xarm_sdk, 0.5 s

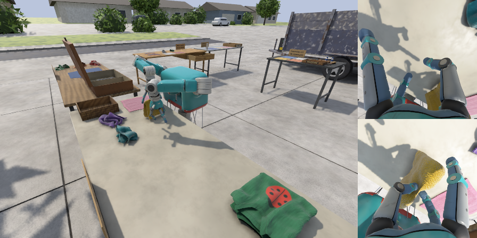R 381 98 152, 0 0 -100, -1 -100 0, 5, tips 0 -7 121, 76 0 122, 0 12 122, -76 0 122. L 444 307 117, -10 0 -100, 100 -1 -10, 37, tips 0 25 123, 94 0 110, 0 -25 123, -96 0 108. Base. Camera 892 1174 640, -50 -72 -49, -82 58 -1
right.set_servo_cartesian([381.4, 97.8, 151.6, -179.8, 0.0, -0.5])
right.set_gripper_position(35)
right.move_thumb(0.0, -7.1, 121.4)
right.move_index(75.6, 0.0, 122.2)
right.move_middle(0.0, 11.6, 121.6)
right.move_ring(-75.8, 0.0, 122.0)
left.set_servo_cartesian([444.4, 306.7, 117.2, -174.4, -0.2, 89.7])
left.set_gripper_position(248)
left.move_thumb(0.0, 25.3, 123.1)
left.move_index(94.4, 0.0, 110.2)
left.move_middle(0.0, -25.0, 123.4)
left.move_ring(-96.2, 0.0, 108.4)
base.move(0.0, 0.0, 0.0)

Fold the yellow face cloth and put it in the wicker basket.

right.set_servo_cartesian([381.2, 97.8, 167.2, -179.8, 0.1, -0.5])
right.set_gripper_position(3)
right.move_thumb(0.0, 6.8, 112.5)
right.move_index(75.5, 0.0, 122.2)
right.move_middle(0.0, -8.2, 108.5)
right.move_ring(-75.5, 0.0, 122.1)
left.set_servo_cartesian([444.3, 306.8, 116.8, -174.4, -0.2, 89.7])
left.set_gripper_position(251)
left.move_thumb(0.0, 25.4, 123.1)
left.move_index(96.4, 0.0, 108.2)
left.move_middle(0.0, -25.5, 123.4)
left.move_ring(-96.3, 0.0, 108.4)
base.move(-0.2, 0.0, 0.0)
